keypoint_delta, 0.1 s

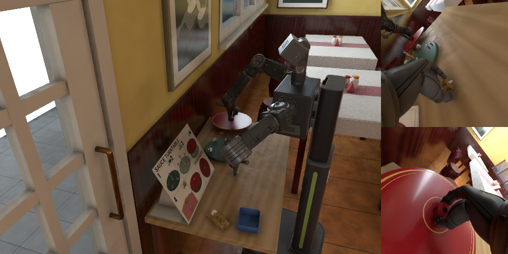R 251 937 1853, 0 100 0, 46 0 89, 31, tips 13 17 104, 21 60 105, 6 61 105, -9 36 47, -18 35 43. L 211 977 1299, 0 100 0, -28 0 -96, 23, tips 12 -14 104, 13 -64 105, 5 -37 62, -8 -34 55, -18 -33 50. Base. Camera 994, -1 47 88, 100 3 0

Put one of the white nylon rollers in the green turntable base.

R500499500507500513493500486t502522494i498489497m499489496r500500500l500500500 L500484500501501504499501495t500500500i500500500m500500500r500500500l500500500 B500500500
